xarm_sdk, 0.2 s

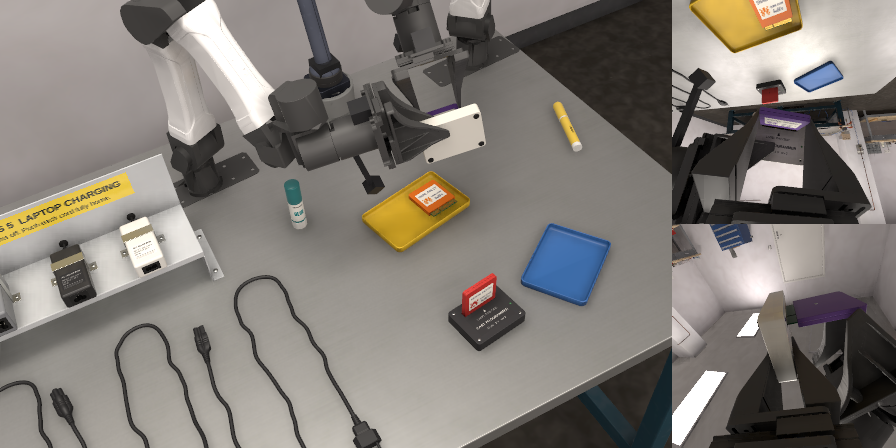R 403 -23 218, 34 93 16, -94 34 4, 18. L 345 18 200, 63 -10 -77, 36 92 17, 56. Camera 1063 -492 918, -62 27 -73, 50 86 -11
right.set_servo_cartesian([402.6, -22.8, 218.0, 13.3, 80.4, 83.2])
right.set_gripper_position(203)
left.set_servo_cartesian([344.7, 17.5, 200.0, 167.3, 38.0, 151.0])
left.set_gripper_position(633)

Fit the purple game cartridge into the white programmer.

right.set_servo_cartesian([402.6, -22.8, 218.1, 13.3, 80.3, 83.1])
right.set_gripper_position(90)
left.set_servo_cartesian([347.9, 17.4, 199.4, 167.3, 38.0, 150.9])
left.set_gripper_position(519)
